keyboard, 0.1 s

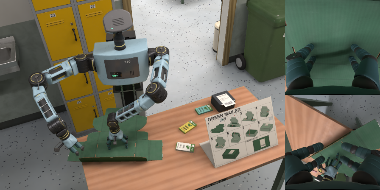R -455 1274 1015, 35 94 -6, -66 29 69, 36, tips 19 -26 110, 19 26 110, -19 26 110, -19 -26 111. L -264 1407 1161, 0 100 0, -100 0 -2, 90, tips 19 53 131, 19 -53 131, -19 -53 131, -19 53 131. Base. Camera 2223, -5 65 75, 100 8 0

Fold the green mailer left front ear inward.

R> a6 f16 s2 k1 q3 l1 L> x15
